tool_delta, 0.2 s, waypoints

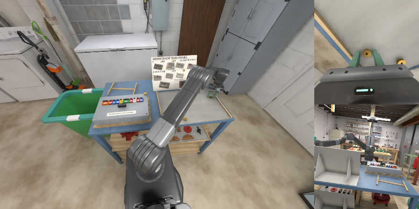R 480 643 678, 0 100 -1, -95 0 30, 38. Camera 667, 0 74 67, 100 0 0

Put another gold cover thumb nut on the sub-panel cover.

R500501500500500499462
